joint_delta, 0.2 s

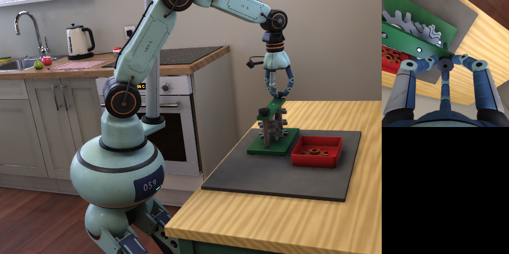R joints -51 22 89 -10 61 -44, 325 399 169, 0 1 -100, -15 99 1, 30, tips 0 -24 147, 20 11 146, -20 12 147. Torso joints 161. Base. Camera 1054 -973 587, -61 73 -31, 79 60 -12

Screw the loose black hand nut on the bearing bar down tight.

R499500501498499802486t500508497i491496497m509492496
